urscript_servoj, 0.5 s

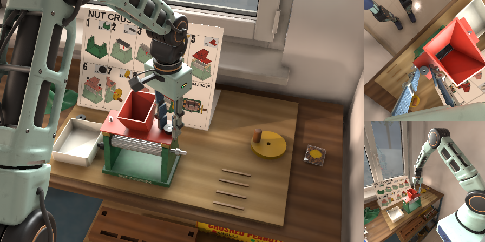R joints -20 42 -15 96 14 44 9, 549 85 179, 0 0 -100, 18 98 0, 34. Torso joints 449. Base. Camera -100 -344 948, 61 37 -70, 52 -85 0
servoj([-0.3491, 0.7363, -0.2560, 1.6731, 0.2455, 0.7665, 0.1570])
rq_move(192)
set_torso([0.449])
set_base([0.000, 0.000, 0.0000])

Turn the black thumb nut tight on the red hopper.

servoj([-0.1428, 0.7214, 0.0198, 1.6717, -0.0117, 0.7530, -0.7241])
